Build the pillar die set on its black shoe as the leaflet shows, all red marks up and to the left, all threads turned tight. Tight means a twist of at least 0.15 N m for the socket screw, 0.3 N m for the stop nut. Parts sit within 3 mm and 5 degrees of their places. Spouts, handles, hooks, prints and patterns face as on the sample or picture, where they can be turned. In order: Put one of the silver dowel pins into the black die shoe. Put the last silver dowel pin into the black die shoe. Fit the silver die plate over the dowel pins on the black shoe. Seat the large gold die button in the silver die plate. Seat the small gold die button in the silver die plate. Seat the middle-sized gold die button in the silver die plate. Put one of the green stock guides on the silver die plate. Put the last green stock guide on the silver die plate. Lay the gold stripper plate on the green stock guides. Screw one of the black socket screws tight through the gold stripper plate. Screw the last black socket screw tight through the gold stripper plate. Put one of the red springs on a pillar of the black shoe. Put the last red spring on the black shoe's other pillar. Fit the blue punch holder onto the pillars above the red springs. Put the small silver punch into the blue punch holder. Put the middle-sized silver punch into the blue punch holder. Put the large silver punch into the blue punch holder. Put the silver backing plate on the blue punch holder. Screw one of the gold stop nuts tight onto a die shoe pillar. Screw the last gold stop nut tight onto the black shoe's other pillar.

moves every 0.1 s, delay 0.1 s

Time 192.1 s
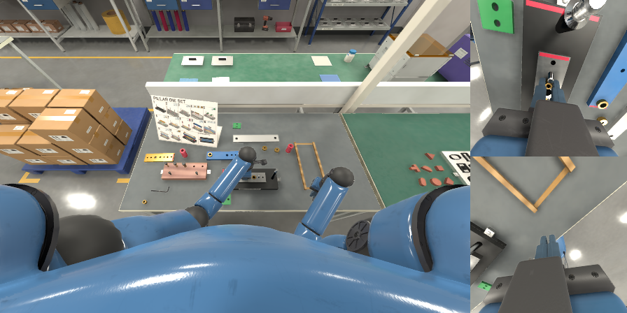C560 R594690307500600501582501443005e550652243 L512700334500600500500500600015e463647271 E500560

L499505499
L499504499
hold
hold
L499502499
L500501500500500500512
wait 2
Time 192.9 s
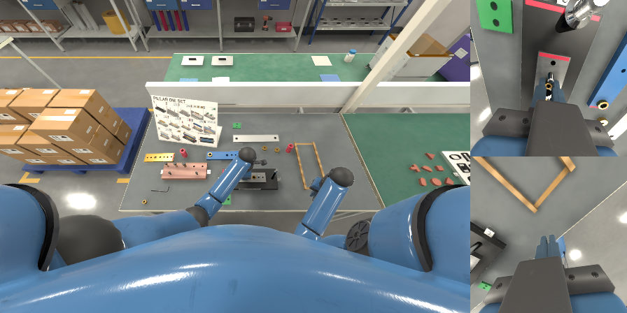C560 R594690307500600501582500443005e550652243 L512700334500600500500500600015e463647271 E500560

hold
L500500500
hold
hold
